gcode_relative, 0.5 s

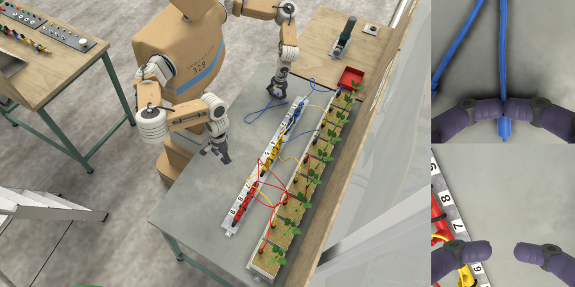R 362 -332 1040, 7 0 -100, -94 34 -7, 18, tips 0 -18 130, 0 17 130. L 382 244 849, 0 0 -100, -100 8 0, 0, tips 0 8 128, 0 -7 130. Base. Camera 639 -831 2083, -27 45 -85, 86 51 0

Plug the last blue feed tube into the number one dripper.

T1 G91 G1 X0.0 Y-0.1 Z0.0 A0.0 B0.0 C0.0 S17.9
T2 G91 G1 X17.9 Y-1.4 Z74.5 A-13.6 B-8.8 C12.2 S0.3
T2 M100 (thumb) 0.0 8.6 7.8
T2 M100 (index) 0.0 -11.8 13.7
